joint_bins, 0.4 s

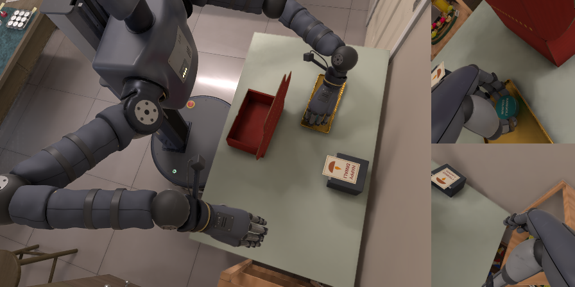R joints 42 130 -39 130 109 -42 22, 360 -425 266, 1 8 -100, 100 -9 1, 96, tips 15 -12 123, 21 106 124, 4 106 125, -13 107 122, -28 104 102. L joints 62 16 -66 69 94 -78 -68, 531 -9 20, -1 -2 -100, 36 93 -2, 35, tips 15 -21 124, 21 -71 126, 4 -71 125, -12 -65 122, -28 -68 110. Torso joints 535. Base. Camera 437 -483 989, -22 31 -93, 97 19 -16

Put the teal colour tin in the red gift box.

128 128 128 128 128 128 128 255 128 128 128 128 128 128 128 128 128 128 128 128 128 128 128 136 130 133 137 131 120 139 51 128 128 129 127 130 128 128 129 128 128 129 128 128 129 128 128 128 128 128
